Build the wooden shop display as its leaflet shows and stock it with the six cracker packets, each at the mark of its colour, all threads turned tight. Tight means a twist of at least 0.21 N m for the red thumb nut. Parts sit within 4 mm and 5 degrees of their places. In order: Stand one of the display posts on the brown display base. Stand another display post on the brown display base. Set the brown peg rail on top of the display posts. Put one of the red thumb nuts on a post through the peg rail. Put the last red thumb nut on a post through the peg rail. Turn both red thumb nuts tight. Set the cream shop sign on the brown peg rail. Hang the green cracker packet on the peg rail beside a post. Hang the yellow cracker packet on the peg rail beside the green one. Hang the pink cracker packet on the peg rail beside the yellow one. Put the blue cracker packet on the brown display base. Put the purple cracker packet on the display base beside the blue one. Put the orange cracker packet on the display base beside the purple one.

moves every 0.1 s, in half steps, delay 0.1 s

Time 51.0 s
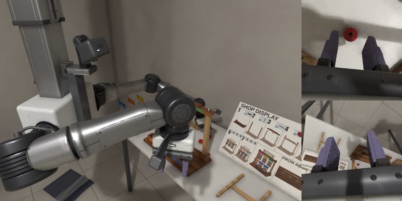C526 R515598354499600500404500527049e438569335 L585687521538591483460500408043e501623571

hold
hold
L506516497500500498500
L513530494
L513536494e512512480
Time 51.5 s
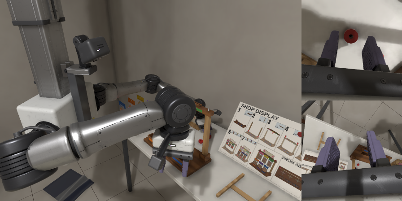C526 R515598354499600500404500527049e438569335 L586689521539591483460500408043e502625569

L511526495
L508518497
L506512497
hold
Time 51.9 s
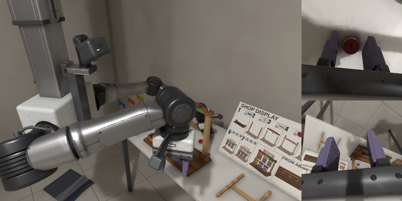C526 R515598354499600500404500527049e438568335 L588694520539590483460500408043e503626566

L500502500498500500500
hold
hold
hold
